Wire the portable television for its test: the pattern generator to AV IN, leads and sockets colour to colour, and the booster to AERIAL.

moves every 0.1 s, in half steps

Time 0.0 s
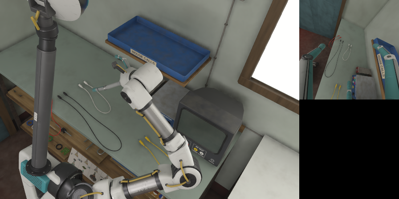C548 R482705460458567561580495560175t500404700i583548700m417548700e551725370

R497498499
R495494498
R494486497e501502502
R493474495502500499500e497492504
R492462493e495482498
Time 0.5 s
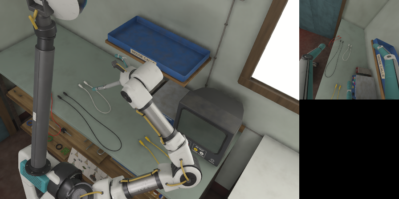C548 R482703460458567561580495560175t500404700i583548700m417548700e550723371

R493454495e491470496
R495444498e487460493
R494436497e485454497
R496438497e486456499
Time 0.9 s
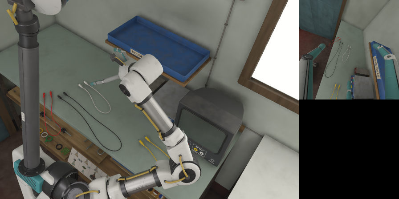C548 R481693459458567562580494560175t500404700i583548700m417548700e547716371

R498442501e486456496
R496442502501500497500e486456496
R495446498e488456490
R496450500e492460489
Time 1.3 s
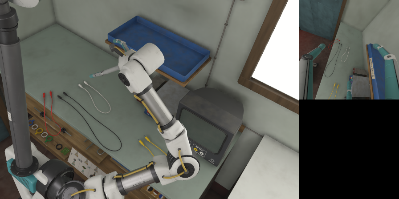C548 R481683459458567562579494560175t500404700i583548700m417548700e544707370

R498452501e492460489
R498444501e489456492
R496448500e492460493
R496450502e492460493
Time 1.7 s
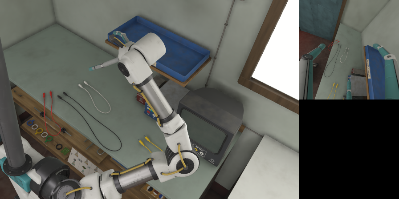C548 R481674459459567562579493560175t500404700i583548700m417548700e542698370

R499448503e492458493
R498444501e492454493
R497446499e492454493
R496450502498500501500e494458492
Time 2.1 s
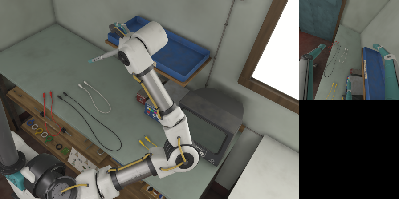C548 R481665459459567562579493560175t500404700i583548700m417548700e540690369

R496452502e494460494
R496450502e494458494
R496450502e495460496
R498448501e495458496
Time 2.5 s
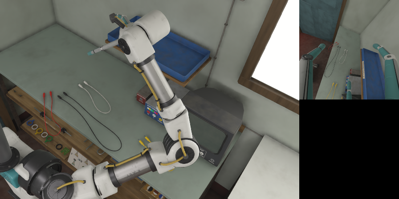C548 R481657459458567561579495561175t500404700i583548700m417548700e539681369

R498450501e496460497
R498450501e496460497
R496450502e497460499
R496450502e497460499
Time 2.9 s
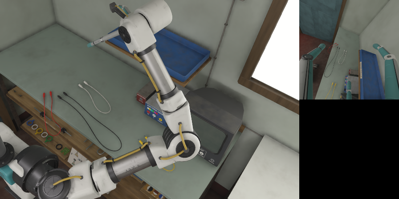C548 R482648460458567561579494560175t500404700i583548700m417548700e537673369

R496454502e499464498
R498462501e503470496
R498472501
Re503494501
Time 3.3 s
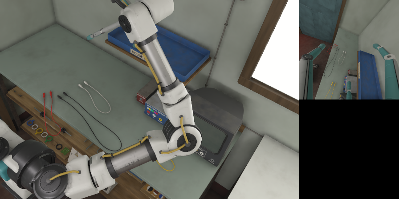C548 R482641460458567561579494560175t500404700i583548700m417548700e537667369

hold
hold
hold
R496496500
R502502504505498497500t500506500i495497500m505497500
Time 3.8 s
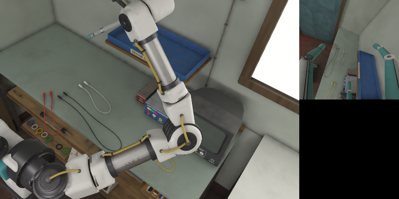C548 R482641460458567561579494560175t500404700i583548700m417548700e537667370

R509508509514496492500t500512500i490494500m510494500
R519516515522494486500t500512500i490494500m510494500
R526522518528492480500t500511500i491495500m509495500
R530526522532492476500t500511500i490495500m510495500
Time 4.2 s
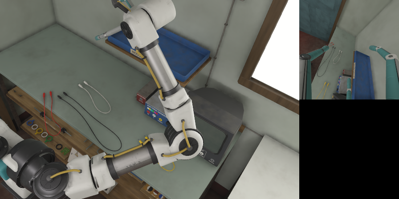C548 R486643463461563567577482562150t500419700i571541700m429541700e539672368

R532530526536492474500t500511500i491495500m509495500
R535530527537492471500t500511500i491495500m509495500
R534530525535492468500t500511500i491494500m509494500
R532528526534494466500t500511500i491494500m509494500
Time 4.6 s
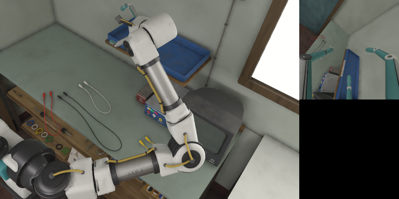C548 R493648468467553578568456559121t500434700i559534700m441534700e542682363

R530528527531496465500t500511500i490494500m510494500
R530528527531498465500t500511500i490495500m510495500
R529530525530500463500t500511500i490495500m510495500
R528530523528500463500t500512500i490494500m510494500
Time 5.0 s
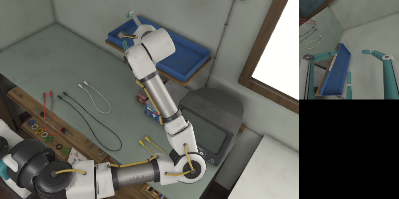C548 R500653474476543587555432549092t500449700i546527700m454527700e544691359

R530528522527500461500t500512500i490494500m510494500
R529526521526500459500t500512500i490494500m510494500
R529528521524500460500t500512500i489494500m511494500
R528528519523500458500t500512500i489494500m511494500
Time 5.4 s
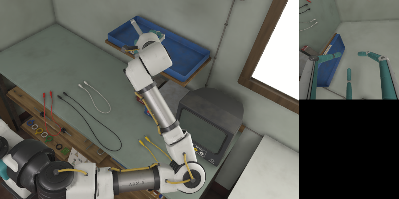C548 R506658478485533593536414537061t500465700i533519700m467519700e545699354

R529528516520500457500t500513500i489494500m511494500
R530528514520500457500t500513500i489494500m511493500
R529528512518500457500t500506500i489494500m511493500
R529530512518500457500t500505500i495497500m505497500
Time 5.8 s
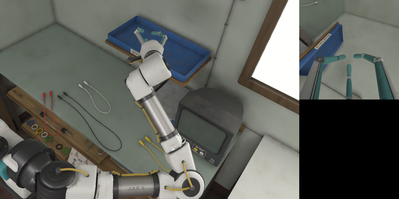C548 R513663481492525597512404525029t500481700i519511700m481511700e545706349

R530528509515500456500t500502499i499499499m502499499
R529528507515500456500t500509498i492495497m508495497
R532528505514500454500t500501500i498499500m502499500
R531530504512500455500t500498501
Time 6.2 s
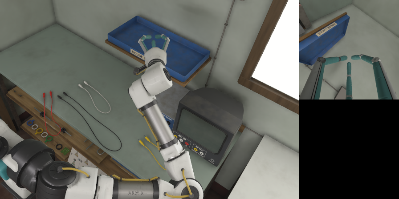C548 R519668483498517599485403516015t500487699i512507698m488507698e544711344

R530528502511498453500
R531528499511498453500
R531528499510498454500
R532530496510498454500
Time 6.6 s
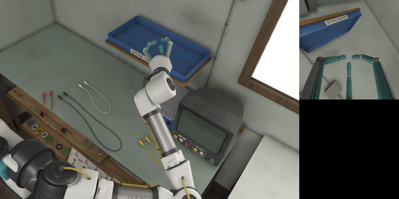C548 R526673483501510599458410510021t500483700i515509700m486508700e544715337

R532528496510498454500e496502450
R532530492510498454500
R532530492507498453500
R533528489507498453500
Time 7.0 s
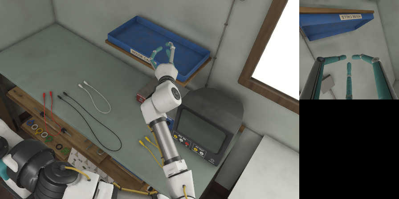C548 R533678482502505600434425505021t500483700i515509700m486508700e543715329

R533528489507496453500
R534528487507496453500
R533530485507496453500
R532532483505494454500
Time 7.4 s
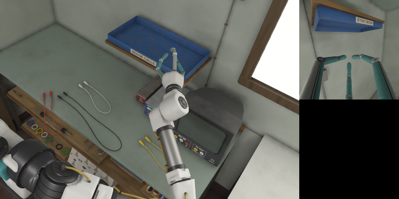C548 R539683480500500600415447500021t500483700i515509700m486508700e542714322

R529530482504494457500
R520520487505496470500
R507510492
hold
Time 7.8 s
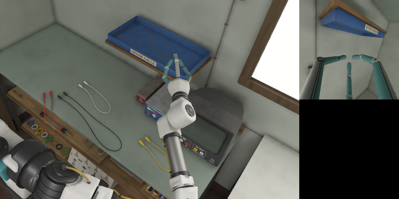C548 R543688478497498600406465497021t500483700i515509700m486508700e541713318

R496498500499500498500
hold
R496496500
hold
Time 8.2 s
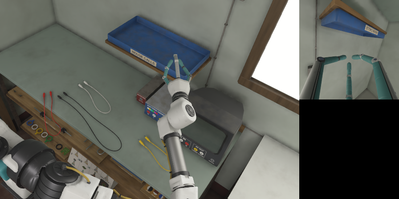C548 R543688478497498600406466497021t500483700i515509700m486508700e541713317

R497498499501500497500
R507512492500498484500
R519526485502496470500
R526536477502494458500
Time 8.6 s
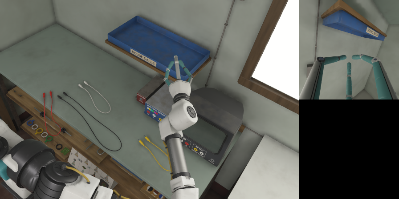C548 R545690477496498600404474496021t500483700i515509700m486508700e541711316

R527542474502494453500
R524544473502492453500
R523548472501492454500
R521548471501490454500
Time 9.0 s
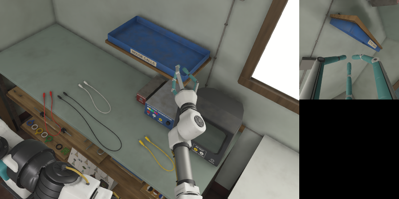C548 R550698472491498600400501491021t500483700i515509700m486508700e540709311

R520550469500490453500
R516554466498488454500
R515556465496486454500
R512558464497486456500
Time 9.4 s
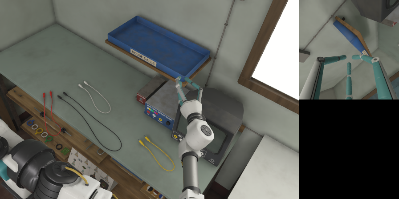C548 R553708466485503599406529485021t500483700i515509700m485508700e539706307

R512558464497484456500
R510562463497484456500
R509562461494482455500
R506564460495480457500
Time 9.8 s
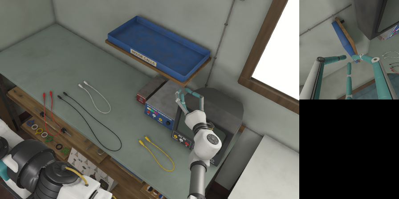C548 R555720460477510597419553475021t500483700i515509700m485508700e539706305

R503564460494480458500
R501568459494478458500
R500566457492478459500
R498566458492476459500
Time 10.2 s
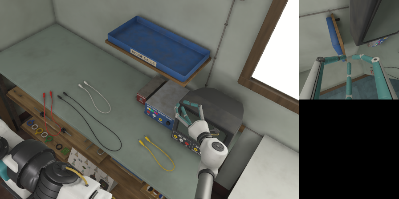C548 R556733452469521593439571464021t500483700i515509700m485508700e538706304

R496566459493474461500
R495568457493474461500
R494568458494472463500
R494568458494472463500
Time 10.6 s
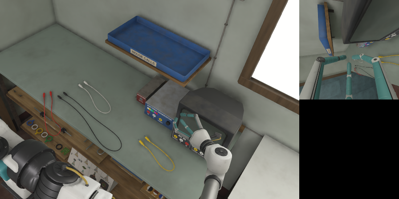C548 R555746444461533586464581453021t500483700i515509700m485508700e538707304

R494568458494472463500
R494568460494472463500
R494566460496470463500
R493564461496468463500
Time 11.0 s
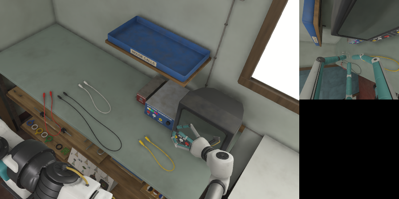C548 R554760436455545577492584447021t500483700i515509700m485508700e538708305

R494566460497468465500e506502515
R493568461497468465500e506504515
R493572461498468467500
R491584466499468469500
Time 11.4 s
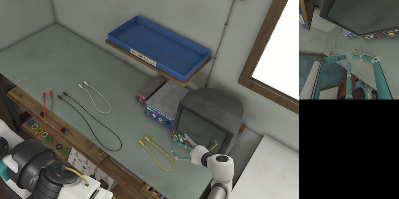C548 R554773429452556568520582447021t500483700i515509700m485508700e539709307

R489592472498472471500
R489596483499480480500
R488592495499488489500
R489576501
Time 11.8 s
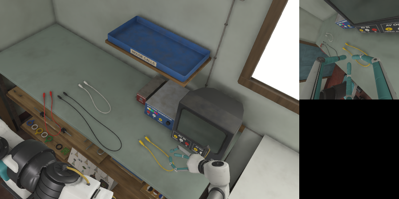C548 R552790424451562561538578451021t500483700i515509700m485508700e539714311

R491556505
R495530503
R496514502
hold
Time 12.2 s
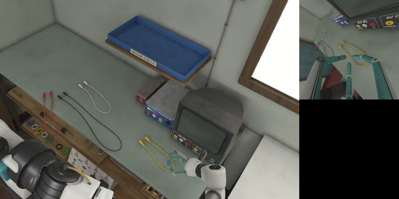C548 R551798425450563560539578451021t500483700i515509700m485508700e539717313

R496498500
hold
hold
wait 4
R495494498
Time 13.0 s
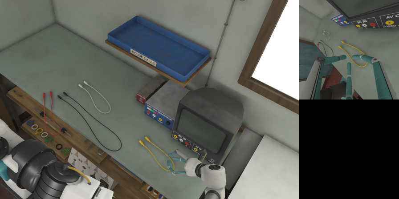C548 R551798425450563560539578451021t500483700i515509700m485508700e539717313

hold
hold
hold
hold
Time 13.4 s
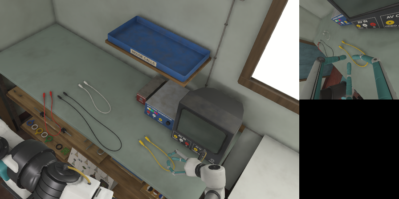C548 R551798425451563560539578451021t500483700i515509700m485508700e539717313

B501503500
B505514500
B510529500
R490494507499500498500 B514543500
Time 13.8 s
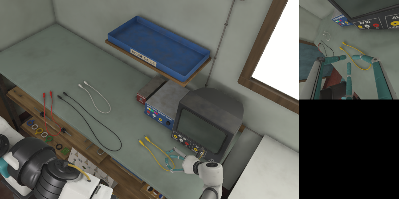C548 R548799431450562561538578451021t500483700i515509700m485508700e536717318

B516550500
B516550501
B514541501
B509526500
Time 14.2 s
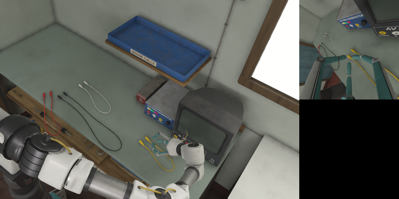C548 R532797450451564560540577450021t500483700i515509700m485508700e523717335

hold
hold
hold
hold
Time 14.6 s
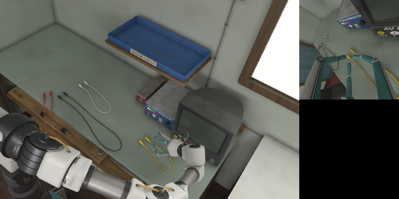C548 R535798448451563560539578451021t500483700i515509700m485508700e522717337

hold
hold
hold
hold
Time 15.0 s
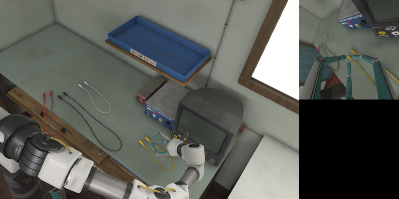C548 R533798449451563560539578451021t500483700i515509700m485508700e522717337

hold
hold
R498498501 B500500500
R491506509
